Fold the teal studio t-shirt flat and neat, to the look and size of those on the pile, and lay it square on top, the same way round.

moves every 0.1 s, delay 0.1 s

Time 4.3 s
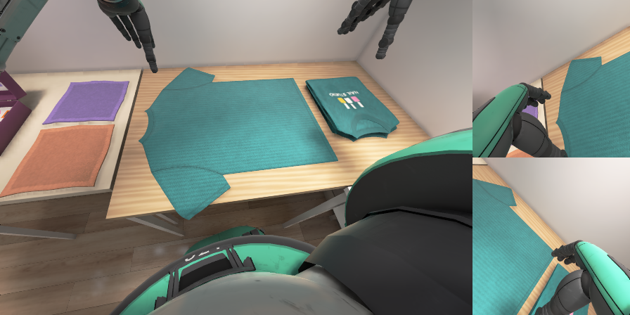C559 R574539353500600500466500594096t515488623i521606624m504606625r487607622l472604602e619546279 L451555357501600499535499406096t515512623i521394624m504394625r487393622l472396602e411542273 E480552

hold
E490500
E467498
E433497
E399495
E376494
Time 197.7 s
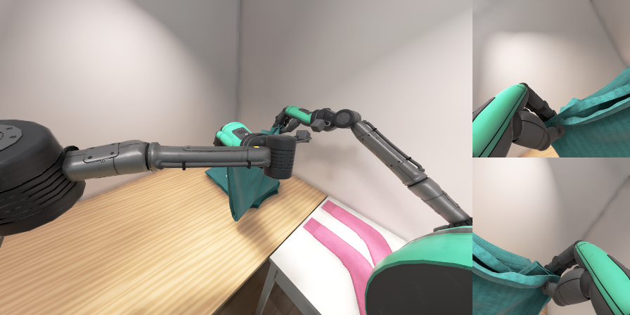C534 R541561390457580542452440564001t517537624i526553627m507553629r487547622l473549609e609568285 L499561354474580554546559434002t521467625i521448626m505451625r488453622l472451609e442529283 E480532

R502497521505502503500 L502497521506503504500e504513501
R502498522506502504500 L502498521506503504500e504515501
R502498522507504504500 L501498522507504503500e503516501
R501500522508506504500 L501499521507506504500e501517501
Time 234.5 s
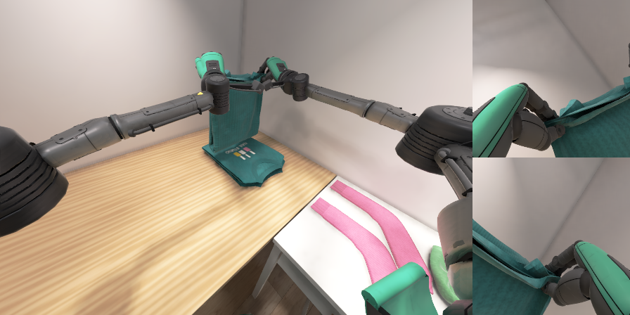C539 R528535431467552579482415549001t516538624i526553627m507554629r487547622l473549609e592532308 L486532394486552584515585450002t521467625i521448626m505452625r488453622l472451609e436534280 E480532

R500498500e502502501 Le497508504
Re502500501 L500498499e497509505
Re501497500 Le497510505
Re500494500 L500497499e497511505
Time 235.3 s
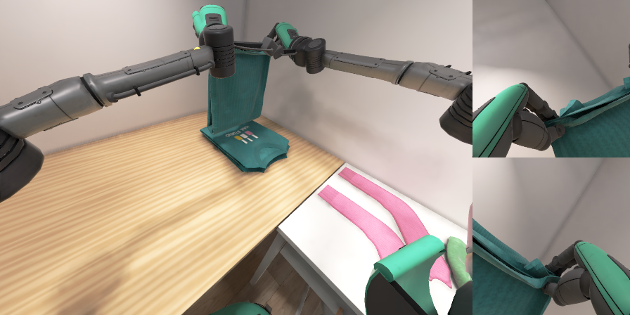C542 R531519424467552579482415549001t516538624i526553627m507554629r487547622l473549609e595515301 L489515388486552584515585450002t521467625i521448626m505452625r488453622l472451609e437526277 E480532

Re496498498 Le498514507
R501499500e496499498 Le498512506
Re496499498 L500498499e499509505
Re496500498 Le499508504
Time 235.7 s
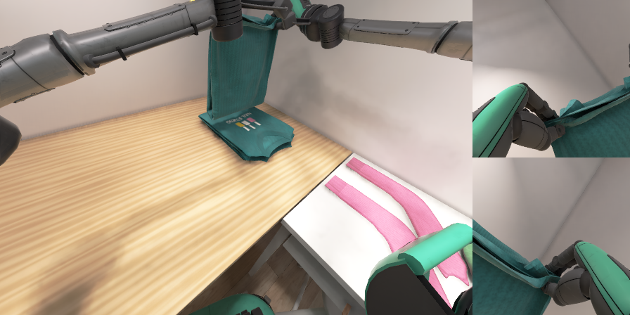C545 R534509419468552579482415549001t516538624i526553627m507554629r487547622l473549609e595504296 L491505383487552584515585450002t521467625i521448626m505452625r488453622l472451609e437521275 E480532

R500500499 L500500499
Re498500499 L500501499e500504502
L500499499e500502501
hold
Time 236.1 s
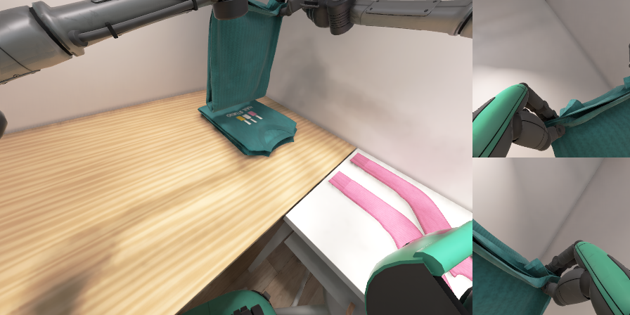C546 R535505417468552579482415549001t516538624i526553627m507554629r487547622l473549609e595500293 L492501381487552584515585450002t521467625i521448626m505452625r488453622l472451609e438519274 E480532

hold
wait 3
R500500500
hold
hold
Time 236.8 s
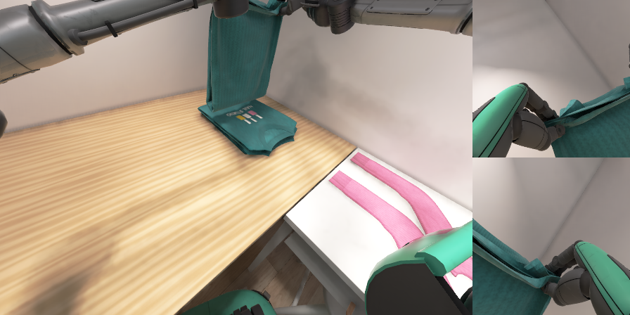C546 R535505417468552579482415549001t516538624i526553627m507554629r487547622l473549609e595499293 L492501381487552584515585450002t521467625i521448626m505452625r488453622l472451609e438519275 E480532

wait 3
B504500500
B511500500
B519500500
B524500500
B525500500
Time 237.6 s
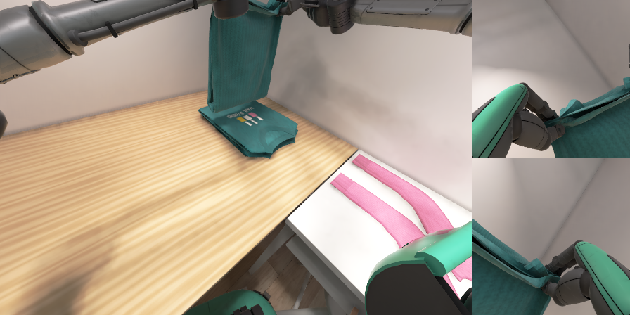C546 R535504417468552579482415549001t516538624i526553627m507554629r487547622l473549609e594500294 L492500381487552584514585450002t521467625i521448626m505452625r488453622l472451609e438520275 E480532

B521500500
B513500500
hold
hold
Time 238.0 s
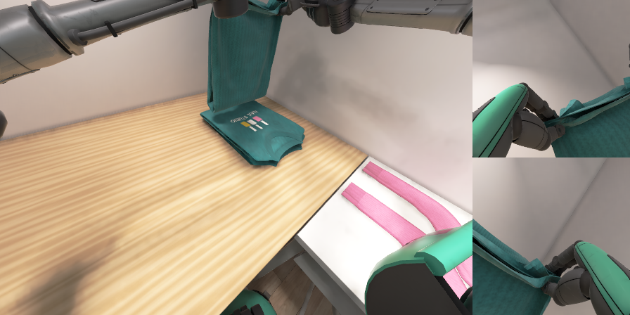C546 R535505417468553579482415550001t516538624i526553627m507554629r487547622l473549609e595499292 L492501381487553584515585449002t521467625i521448626m505452625r488453622l472451609e438519274 E480532

hold
hold
hold
hold
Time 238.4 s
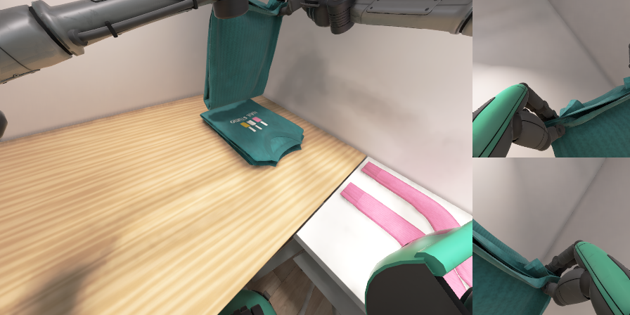C546 R535504417468552579482415549001t516538624i526553627m507554629r487547622l473549609e594500293 L492501381487552584515585450002t521467625i521448626m505452625r488453622l472451609e438520275 E480532

hold
hold
hold
hold
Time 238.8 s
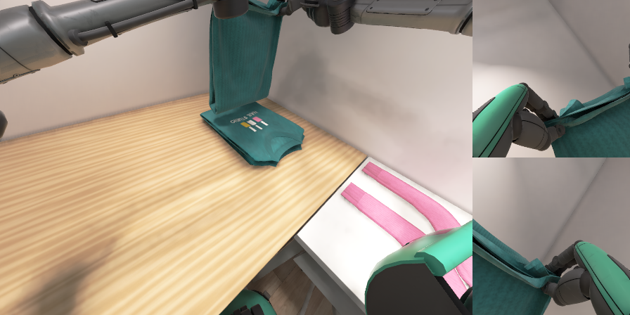C546 R535505417468552579482415549001t516538624i526553627m507554629r487547622l473549609e595499293 L492501381487552584515585450002t521467625i521448626m505452625r488453622l472451609e438519275 E480532

hold
hold
R500499499
hold
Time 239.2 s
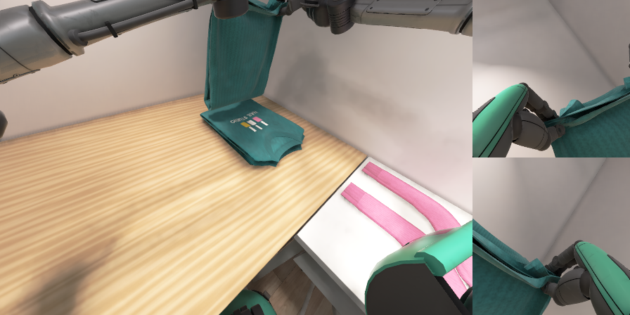C546 R535505417468552579482415549001t516538624i526553627m507554629r487547622l473549609e595499293 L492501381487552584515585450002t521467625i521448626m505452625r488453622l472451609e438519275 E480532

hold
hold
hold
hold
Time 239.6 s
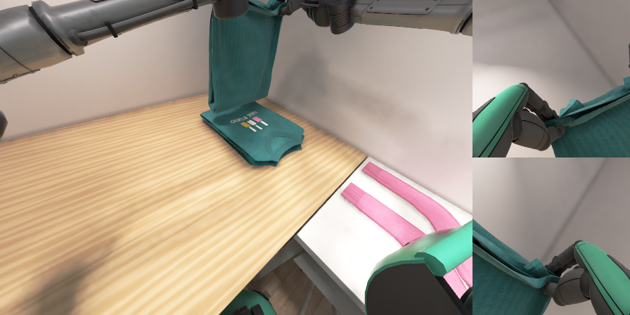C546 R535505417468552579482415549001t516538624i526553627m507554629r487547622l473549609e595499293 L492501381487552584515585450002t521467625i521448626m505452625r488453622l472451609e438519275 E480532

hold
hold
hold
hold
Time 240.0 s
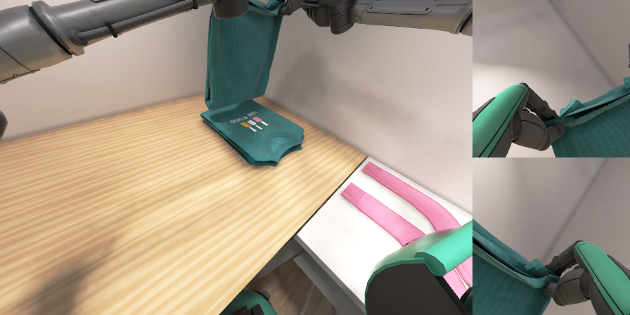C546 R535505417468552579482415549001t516538624i526553627m507554629r487547622l473549609e595499293 L492501381487552584515585450002t521467625i521448626m505452625r488453622l472451609e438519275 E480532

hold
hold
hold
R500499500
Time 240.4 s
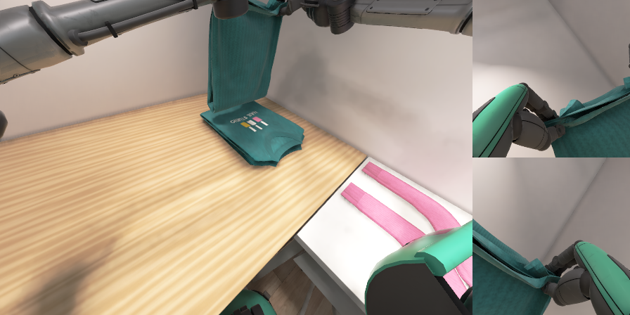C546 R534505417468552579482415549001t516538624i526553627m507554629r487547622l473549609e595499293 L492501381487552584515585450002t521467625i521448626m505452625r488453622l472451609e438519275 E480532

R497500502 L497500502
R494502505 L494502504e497497499
R491503507 L491503507e496495498
R490503509 L490503508e496495498
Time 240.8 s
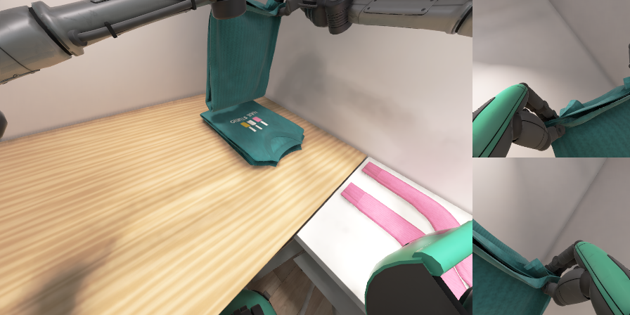C546 R533505418468552579482415549001t516538624i526553627m507554629r487547622l473549609e593500294 L491501382487552584515585450002t521467625i521448626m505452625r488453622l472451609e437519275 E480532

R489503510 L490503508e497498499
R488504510 L489504509e498500500
R487504511 L488504510
R487503511500499500500 L488504510
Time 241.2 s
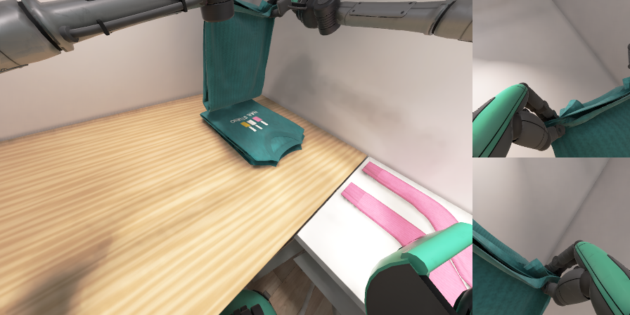C546 R529507422468553579482415550001t516538624i526553627m507554629r487547622l473549609e589501298 L486503386487552584515585450002t521467625i521448626m505452625r488453622l472451609e436518274 E480532

R487505511 L488505509499499500500
R488504511 L488504509
R488504510 L489503508
R489503509 L490503508
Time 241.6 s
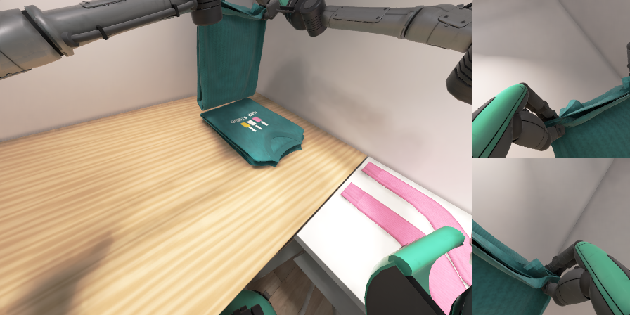C546 R523509427467553578481415550001t516538624i526553627m507554629r487547622l473549609e583504302 L481505390486553584515585449002t521467625i521448626m505452625r488453622l472451609e436519274 E480532

R491502508 L491503507
R493502506 L493502505
R496502503 L496501502
hold
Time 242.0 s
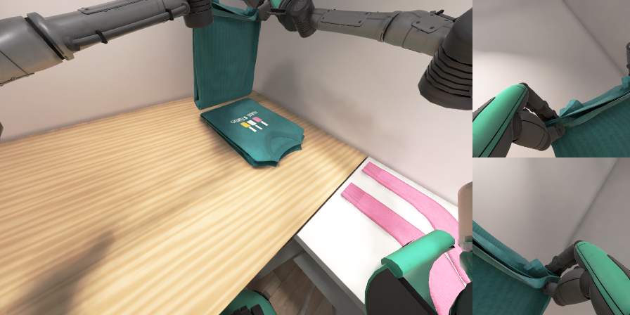C546 R520511430467553578481415550001t516538624i526553627m507554629r487547622l473549609e578506305 L478507393486553584515585449002t521467625i521448626m505452625r488453622l472451609e436520274 E480532

L500499499
hold
R501499500
hold
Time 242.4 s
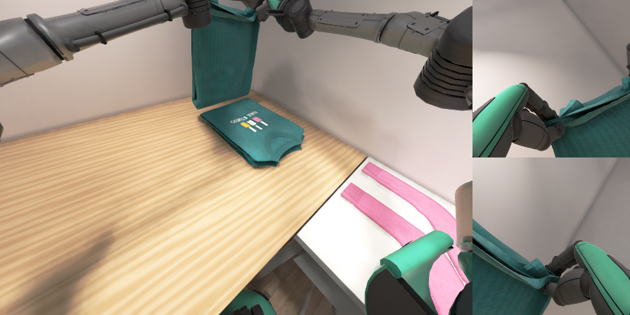C546 R519511431467553578482415550001t516538624i526553627m507554629r487547622l473549609e577507306 L477507394486553584515585449002t521467625i521448626m505452625r488453622l472451609e436521274 E480532

hold
hold
hold
hold
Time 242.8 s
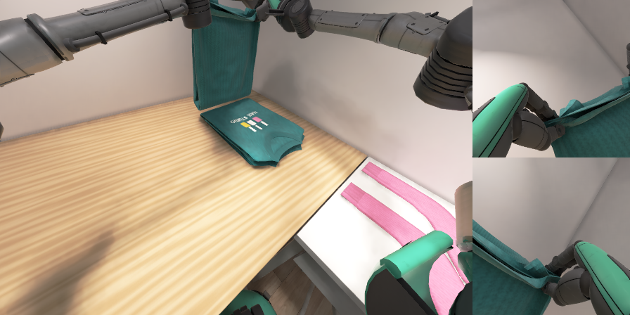C546 R519511431467553578482415550001t516538624i526553627m507554629r487547622l473549609e577507306 L477507394486553584515585449002t521467625i521448626m505452625r488453622l472451609e436521274 E480532

hold
hold
hold
R500500499 L500501499
